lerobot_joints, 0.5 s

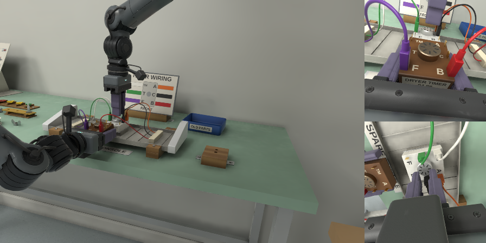R joints 71 5 -104 61 -67 -9 69, 506 -31 76, 0 0 -100, 98 -22 0, 16. L joints 11 6 -91 53 71 -3 -136, 421 -4 30, 97 -22 -7, -22 -97 0, 62. Torso joints 623. Base. Camera -301 -258 309, 95 1 -30, 3 -100 7
{"right_j1.pos": 71.1, "right_j2.pos": 5.1, "right_j3.pos": -104.4, "right_j4.pos": 60.7, "right_j5.pos": -66.9, "right_j6.pos": -8.9, "right_j7.pos": 68.8, "right_grip.pos": 17, "left_j1.pos": 11.3, "left_j2.pos": 5.7, "left_j3.pos": -91.3, "left_j4.pos": 52.9, "left_j5.pos": 71.1, "left_j6.pos": -3.0, "left_j7.pos": -135.9, "left_grip.pos": 66, "t1.pos": 622.9, "forward.pos": 0.0, "left.pos": 0.0, "turn_left.pos": 0.0}

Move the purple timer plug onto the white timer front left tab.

{"right_j1.pos": 71.2, "right_j2.pos": 7.8, "right_j3.pos": -104.2, "right_j4.pos": 78.8, "right_j5.pos": -69.8, "right_j6.pos": -18.0, "right_j7.pos": 83.2, "right_grip.pos": 22, "left_j1.pos": 11.3, "left_j2.pos": 5.8, "left_j3.pos": -91.3, "left_j4.pos": 53.1, "left_j5.pos": 71.1, "left_j6.pos": -3.0, "left_j7.pos": -135.9, "left_grip.pos": 55, "t1.pos": 622.7, "forward.pos": 0.0, "left.pos": 0.1, "turn_left.pos": 0.0}
